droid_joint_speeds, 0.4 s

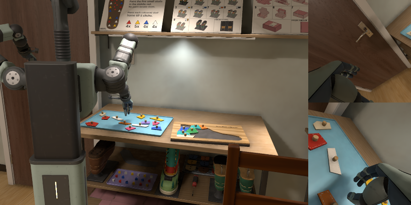R joints 128 12 11 118 22 26 8, 500 -235 843, -1 -1 -100, 97 -23 -1, 23, tips 12 22 105, 20 57 105, 5 57 105, -9 34 55. L joints 167 58 45 121 72 -12 -34, 441 300 1116, 0 0 -100, -100 0 0, 81, tips 13 10 103, 18 -89 104, 3 -89 105, -11 -90 102. Torso joints 705. Base. Camera -1144 -366 1364, 96 -2 -26, -2 -100 2

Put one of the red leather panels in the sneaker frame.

[-0.20, -0.40, 0.31, -0.53, -0.11, -0.34, -0.28, 0.72, 0.000, 0.000, 0.000, 0.000, 0.000, 0.000, 0.000, 0.000, 0.000, 0.000, 0.000, 0.000, 0.00, 0.00, 0.00, 0.00, 0.00, 0.00, 0.00, 0.00, 0.000, 0.000, 0.000, 0.000, 0.000, 0.000, 0.000, 0.000, 0.000, 0.000, 0.000, 0.000, 0.000, 0.000, 0.000, 0.000]
